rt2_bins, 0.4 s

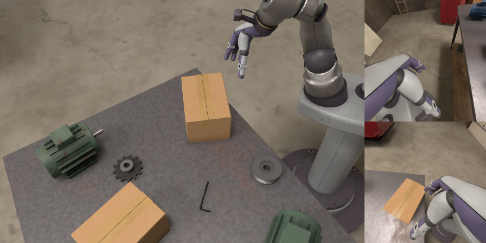R 347 -438 272, 41 -12 -90, -81 -50 -30, 106, tips 16 -12 136, 28 115 137, 5 116 138, -18 116 134. L 359 6 268, 27 -29 -92, -10 -96 27, 106, tips 17 12 136, 28 -115 137, 6 -116 138, -18 -116 134. Camera 1057 -247 944, -54 -30 -78, -38 92 -9

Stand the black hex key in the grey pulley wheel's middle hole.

0 128 128 128 128 128 128 25 128 128 128 128 128 128 128 94 124 131 95 126 128 128 128 128 128 128 0 128 128 128 128 128 128 128 128 128 128 128 128
